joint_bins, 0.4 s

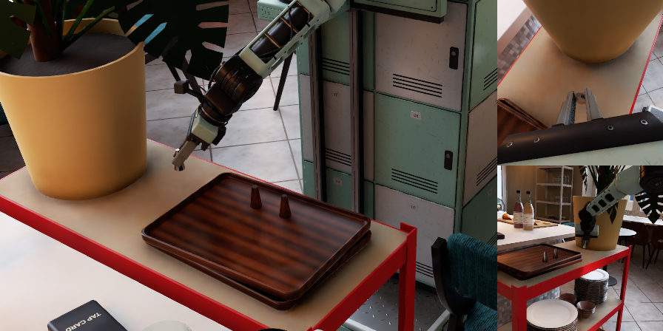R joints -57 75 -57 87 30 32 63, 828 -9 65, 38 -51 -77, -80 -60 0, 18. Torso joints 785. Camera 1839 1105 890, -64 -58 -50, -64 77 -8

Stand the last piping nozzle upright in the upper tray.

112 120 137 116 117 120 111 26 128
